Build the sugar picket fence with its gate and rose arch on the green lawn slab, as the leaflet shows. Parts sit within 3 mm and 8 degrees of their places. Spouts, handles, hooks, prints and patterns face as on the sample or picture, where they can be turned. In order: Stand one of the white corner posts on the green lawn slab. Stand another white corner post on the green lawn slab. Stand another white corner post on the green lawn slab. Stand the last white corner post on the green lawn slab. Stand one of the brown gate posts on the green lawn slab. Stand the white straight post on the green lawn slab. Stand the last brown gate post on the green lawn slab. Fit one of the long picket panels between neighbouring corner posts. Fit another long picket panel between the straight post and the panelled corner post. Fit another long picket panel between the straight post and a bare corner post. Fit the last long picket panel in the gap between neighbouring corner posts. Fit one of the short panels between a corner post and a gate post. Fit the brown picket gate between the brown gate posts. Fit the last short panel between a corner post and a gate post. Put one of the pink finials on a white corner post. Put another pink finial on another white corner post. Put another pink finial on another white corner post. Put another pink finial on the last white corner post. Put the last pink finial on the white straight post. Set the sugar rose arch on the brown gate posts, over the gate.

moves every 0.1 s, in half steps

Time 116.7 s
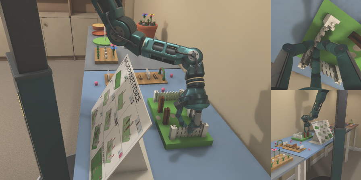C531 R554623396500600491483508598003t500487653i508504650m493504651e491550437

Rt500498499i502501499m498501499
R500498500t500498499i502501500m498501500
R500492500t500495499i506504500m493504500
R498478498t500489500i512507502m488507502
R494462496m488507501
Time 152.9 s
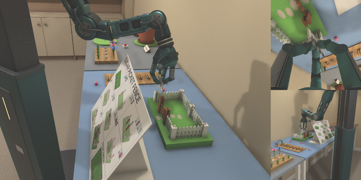C531 R532601442497599516436486576001t500492650i510506652m494504650e458553457

Rm515493490
R500500500m515493490
Rm515493490
Rm515493490
Rm515493490
R501508503498502508500m515493490
R501516505497504514500m515494490
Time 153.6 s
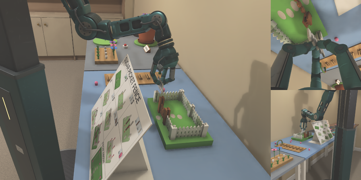C531 R532602442496599515437486576001t500492650i510506652m494504650e459552457

R504516505497504514500m515494490
R503512502498502508500m515494490
R502510501m515494490
R500510500499500502500m515494490
R498514499m515494490
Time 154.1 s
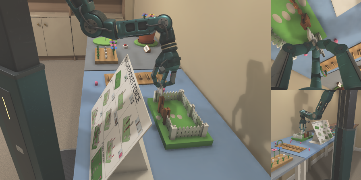C531 R532606442489599513439483578001t500492650i510506652m494504650e463550457

R499518497m515494490
R499520497t501508496m515494491
R500516500t501508496i479487485m515494491
R500514500t501508496i479487485m515494491
R500516500t501508495i479487485m515494490
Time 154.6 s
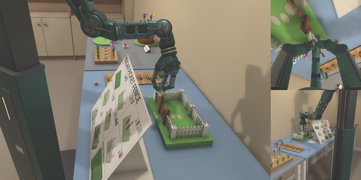C531 R532610442489598513440483578001t500492650i510506652m494504650e463550457

R500520500t501508495i479487485m515494490
R499526502i479487485m515494491
R499532502t501508496i479487485m515495491
R499536502t501508496i479487485m515495491
R500532500t501508496i479487485m515495491
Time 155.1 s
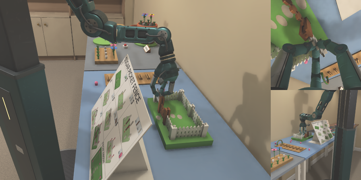C531 R532618442488598513440483578001t500492650i510506652m494504650e463550457

R500528500t501508496i479487485m515495491
R500522500t501508496i479487485m515495491
R500516500t501508496i479487485m515495491
R500510500t501508496i479487485m515495491
R500506500t501508496i479487485m515495491
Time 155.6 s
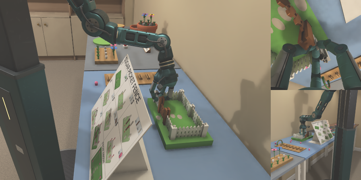C531 R532623442488598513440483578001t500492650i510506652m494504650e464549457

Rt501508496i479487485m515495491
Rt501508496i479487485m515496491
Rt501507496i480487485m515496491
Rt501507496m514496492
Rt501505497i484490490m511497494
Rt500502499i494496497m504499498
Rt500499500i501500500m499500500
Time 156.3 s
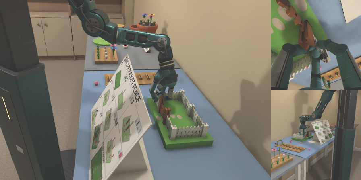C531 R532623442489599513440483578002t500491650i510506652m493504650e464549457

Rt500499500m499501500
R500500500t500498500i501501500m498501500
R500496500t500497500i501501499m498501500
R499488502t500493501i505503500m494504501
R500474507t500484502i511506499m486508501
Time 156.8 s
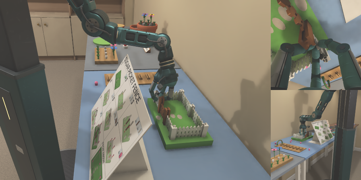C531 R532622442489599513440483578009t500487650i513508652m490506650e464549457

R501462514t500487502m488507502
R504456533498498496500i506504500
R503460555496496495500m496502501
R497478577494494494500
R485498586492492493500
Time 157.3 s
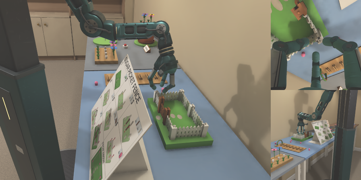C531 R533613453492599510437487577034t500475652i523513652m478513652e461551462

R463522585491490492500
R443540576491490492500
R429552556493492492500
R424554540495492493500
R433550524496494495500
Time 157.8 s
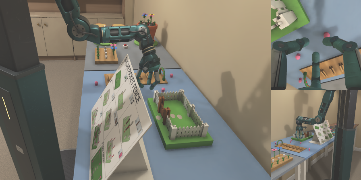C531 R518623470498600502430498572035t500475652i523513652m478513652e443558468

R452540512498496496500
R472528505
R490516501
R499508502
R500504500
